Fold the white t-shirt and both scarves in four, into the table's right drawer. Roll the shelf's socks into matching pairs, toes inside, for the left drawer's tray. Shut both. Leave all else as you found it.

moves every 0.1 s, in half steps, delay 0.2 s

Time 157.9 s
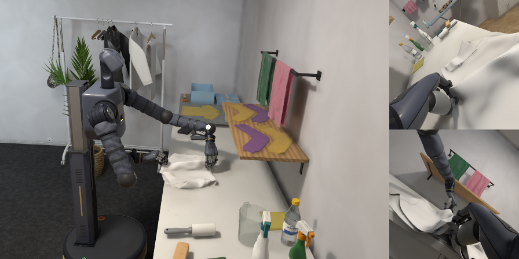C520 R468722694578562508562422506012t515534624i520560625m504561625r488561622l472562610e429703614 L533722697501600500493500600000t516453621i522439626m505442625r487449622l472447609e464673763

R502506504m500502500
R502506504t500497500i500505500m500504500r500504500l500505500
R502506504m500503500r500503500l500504500
R504506504t500496500i500505500m500505500r500505500l500505500
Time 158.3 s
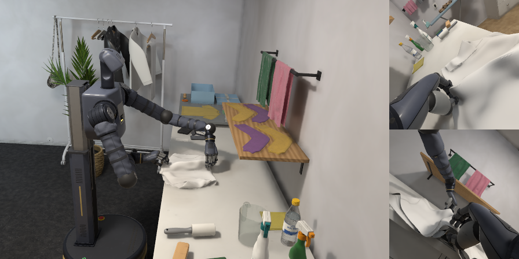C520 R469723695578562508562422506021t515529625i521565625m504564625r487565622l473567610e429703614 L533722697501600500493500600000t516453621i522439626m505442625r487449622l472447609e464673763

R504506504i500503500r500503500
R504506504t500495500i500505500m500505500r500505500l500505500
R502506504t500497500i500503500m500503500r500503500l500503500
R502506504t500495500i500505500m500505500r500505500l500505500
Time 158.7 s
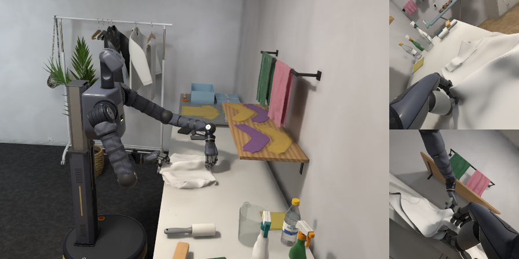C520 R470723695578562508562422506030t515524625i521569625m504570625r487570622l473572610e429703615 L533722697501600500493500600000t516453621i522439626m505442625r487449622l472447609e464673763

R504506504i500503500m500503500r500503500l500502500
R504506504t501495500i500505500m500505500r500505500l500505499
R504506504
R502506504
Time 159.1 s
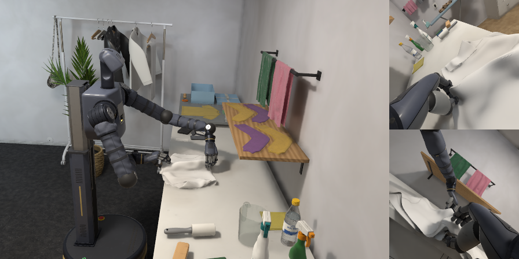C520 R470724695578562508562422506040t515520625i521574625m504574625r487575622l473577610e429703615 L533722697501600500493500600000t516453621i522439626m505442625r487449622l472447609e464673763

R501504506l500501500
R508504505t500499500
R516504504
R520504504
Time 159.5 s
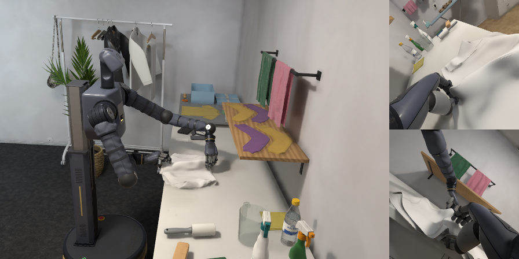C520 R471724696578562508562422506045t515517625i521577625m504577625r487577622l473580609e429703616 L533722697501600500493500600000t516453621i522439626m505442625r487449622l472447609e464673763

R522504504e513482467
R522504504
R520502504
R520504504
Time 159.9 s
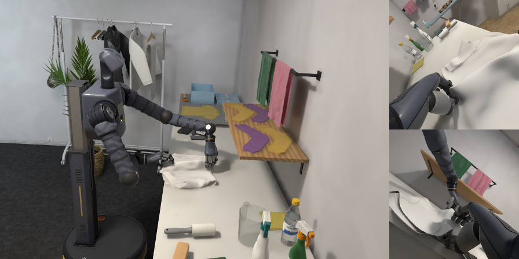C520 R476725696578562508562422506045t515517625i521577625m504577625r487577622l473579609e432702616 L533722697501600500493500600000t516453621i522439626m505442625r487449622l472447609e464672763

R520504504
hold
hold
R502502502
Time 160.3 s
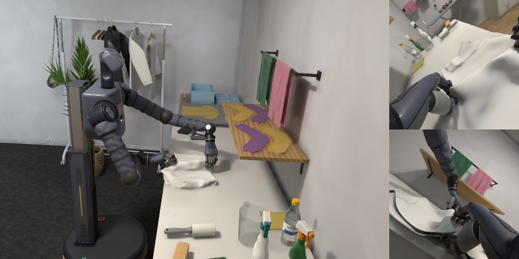C520 R479725696578562508562422506045t515517625i521577625m504577625r487577622l473579609e433701616 L533722697501600500493500600000t516453621i522439626m505442625r487449622l472447609e464672763

hold
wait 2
R488502503500500496500t499497500i500502500m500502500r500502500l500502500
R476500502501500492500t499495500i500503500m500503500r500504500l500503500
R472500501501500490500t500496500r500503500
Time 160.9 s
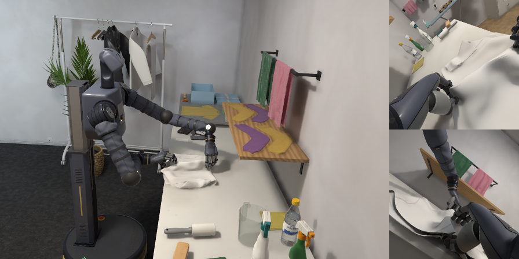C520 R478724696578562508561421506046t515516625i521577625m504577625r487578622l473580609e433702616 L533722697501600500493500600000t516453621i522439626m505442625r487449622l472447609e464672763

R474500501501500490500t500497500i500504500m500503500r500503500l500503500
R474500499501500490500r500502500
R476502500501500492500t500498500i500503500m500503500r500503500l500503500e493494469 L498504502
R484510500501500494500 L496506502
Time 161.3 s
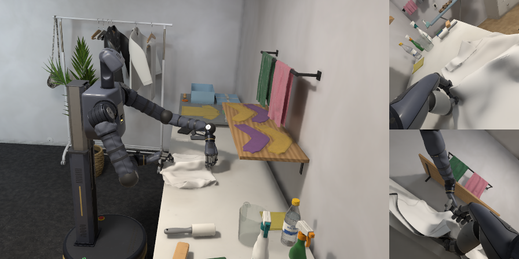C520 R473723696583556508555417505054t515512625i521581625m504581625r487581622l473584609e430703616 L533722697501600500493500600000t516453621i522439626m505442625r487449622l472447609e464672763

R494516503501500494500t500497500i500502500m500503500r500503500l500502500 L494510503
R500522504498500496500 L492512503
R500522502498500496500t500498500i500502500m500502500r500502500l500501500 L492510501
R500522502500500496500l500501500 L492510501
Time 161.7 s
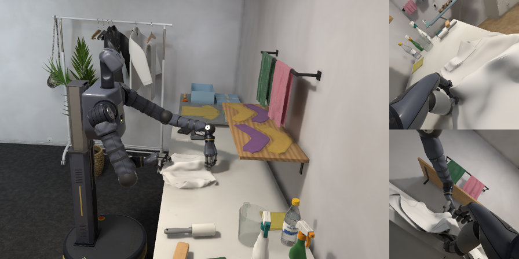C520 R471725696585552508552415505059t515510625i521583625m504584625r487584622l473586609e429704617 L532724697501600500493500600000t516453621i522439626m505442625r487449622l472447609e463674763

R500520502500500496500l500501500 L492510503
L486508503
L478506502
L474504501
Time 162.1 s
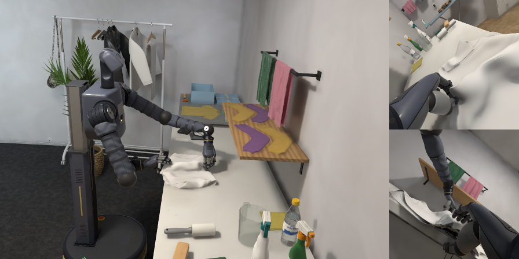C520 R471729696586550508550413505061t515509625i521585625m504585625r487585622l472588609e428705618 L529725697501600500493500600000t516453621i522439626m505442625r487449622l472447609e462675765

L474504499
R500504502 L476504500
L476504500
L476504502
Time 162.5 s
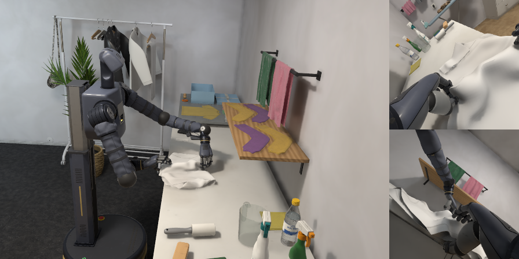C520 R471729696586550508550413505061t515509625i521585625m504585625r487585622l472588609e428705618 L524725697501600500493500600000t516453621i522439626m505442625r487449622l472447609e459678769

L476504502
L476504502
L476504502
hold
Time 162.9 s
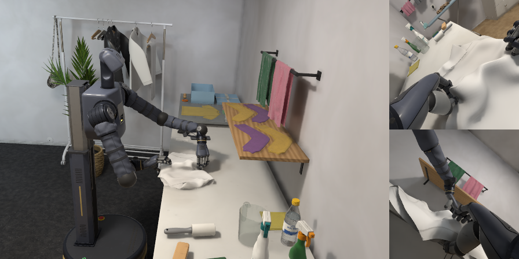C520 R471729696586550508550413505061t515509625i521585625m504585625r487585622l472588609e428705618 L519725697501600500493500600000t516453621i522439626m505442625r487449622l472447609e456680773

L496502502
hold
hold
hold
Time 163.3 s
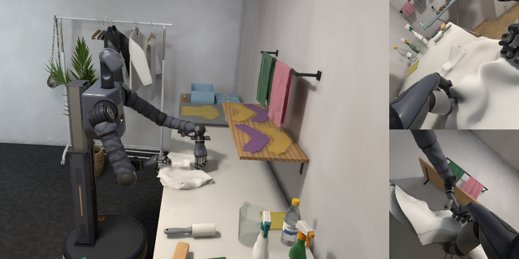C520 R471729696586550508550413505061t515509625i521585625m504585625r487585622l472588609e428705618 L517725697501600500493500600000t516453621i522439626m505442625r487449622l472447609e455681774

hold
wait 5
Rt500499500i500501500m500501500r500501500l500501500
R500508502500500498500t500497500i500503500m500503500r500503500l500502500
R500510502500500496500t500496500i500504500m501504500r500504500l501501500
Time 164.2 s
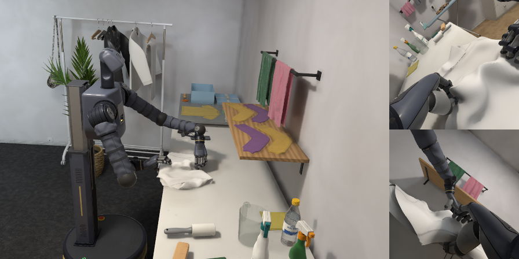C520 R471729696586550508550413505061t515509625i521585625m503585625r487586622l472588609e428705618 L517725697501600500493500600000t516453621i522439626m505442625r487449622l472447609e455681774

R500512502501500494500t500496500i499504500m501504500r500504500l501501500
R502514500t500496500i499504500m500504500r500504500l500503499
R502514500500500496500t500496500i500503500m500504500r500503500l499504499
R500512500500498496500
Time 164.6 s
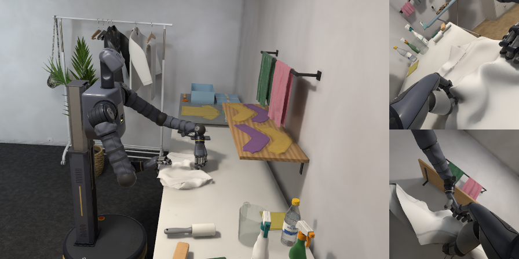C520 R471730696588547509547412505070t515504625i521589625m504589625r487590622l473590609e427705618 L517725697501600500493500600000t516453621i522439626m505442625r487449622l472447609e455681774

R504506502i500501500m500501500
R506500503r500498500l500498501
R506498503t501512500i500494500m500496500r500494500l500495501
R502498502t502527498i500486500m500492499
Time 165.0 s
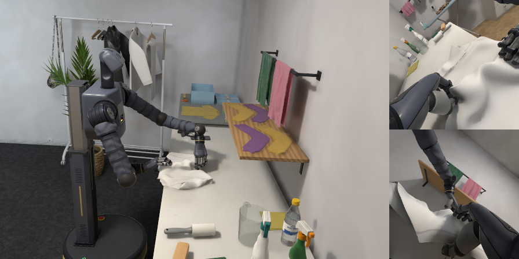C520 R472731695589545509545411505075t514502625i521591625m504592625r487592622l472593608e427705618 L517725697501600500493500600000t516453621i522439626m505442625r487449622l472447609e455681774

R498498502500502502500t503543493i500477499m500488499l500496501
R498498502t503542488i499475496m500484498r500493500l500493500
R500494502500500500500t502533490i499481496m500485498r500488500l500488500
Rt501529491m500489499r500487500l500490500
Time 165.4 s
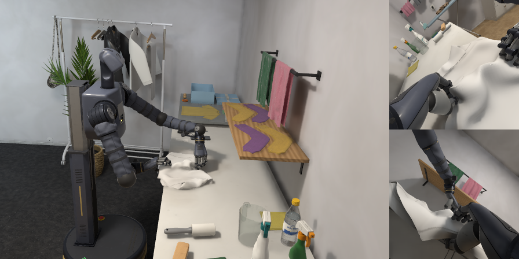C520 R471731695588547509547412505039t517520625i521569624m504580624r487585622l472586609e427705618 L517725697501600500493500600000t516453621i522439626m505442625r487449622l472447609e455681774

R502486502t500519495i500502501m500498500r500494500 L498502502
R500484502500500500500t499507499i501511503m500503502r500499500l500500501
Rt498494500i501520504m500510502r500507500l500506500
R496490504t497500499i501511502m500504501r500502500l500502500
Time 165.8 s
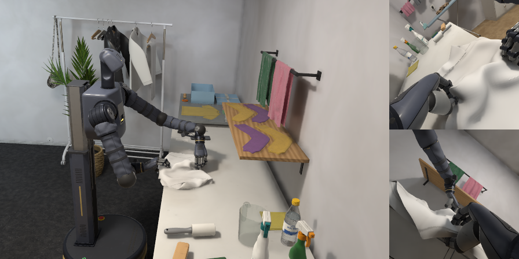C520 R471731695587548509547412505036t517517625i520564623m504572624r487575622l472577610e427705617 L517725697501600500493500600000t516453621i522439626m505442625r487449622l472447609e455681774

R498500500t498495500i500508501m500504501r500503500l500503499
R498502500500500502500t499499500i500500499m500499500r500499500l500499500
R498502500500500504500r500499500
R496502502t500504500i500497500m500497500r500497500l500497500
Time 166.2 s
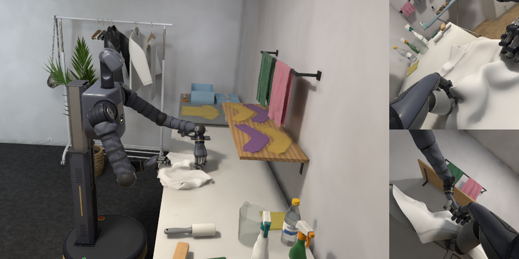C520 R471728695587548509548412505047t515516624i521577626m504578625r487578622l472580609e427704617 L517725697501600500493500600000t516453621i522439626m505442625r487449622l472447609e455681774

R496500502t501510499i500496500m500498500r500494500l500494500
R498500502500500502500t500503500i500498501m500497500r500497500l500498500
Rt500507499i500497500r500494500l500494500e505488468
R498500502500500502500t501518496i500490499m500493499r500495500l500495500
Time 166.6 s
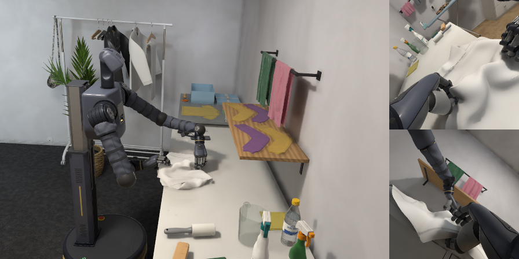C520 R470728695586550509549413505037t515522624i521574625m504575625r487573622l472576609e427704616 L517725697501600500493500600000t516453621i522439626m505442625r487449622l472447609e455681774

R498500502500500504500t500501500i500498500m500498500r500496500
R498502500t501513497i500491498m500495499r500496500l500496500
R498502500498500504500t503525490i499484495m500491497r500495500l500495500
R498500502t505539481i499477492m500487496
